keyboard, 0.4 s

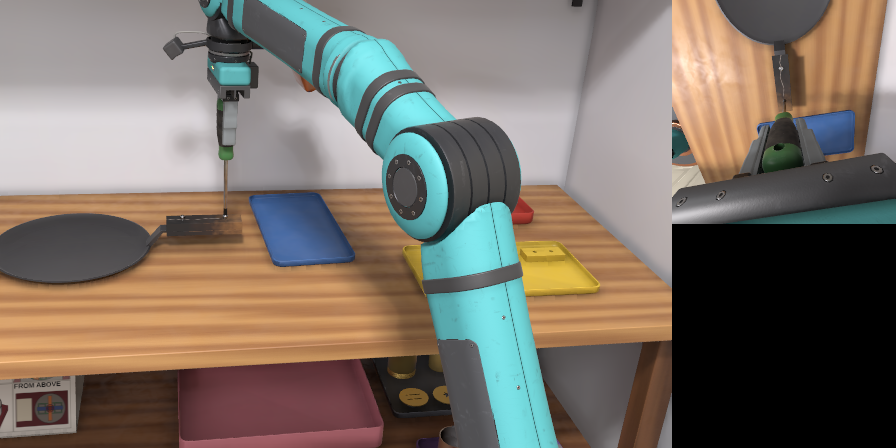R -152 436 1279, -3 100 -1, -31 0 95, 32. Camera 636, 2 42 91, 100 -6 0

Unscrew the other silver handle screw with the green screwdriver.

> a2 w1 q47 x10
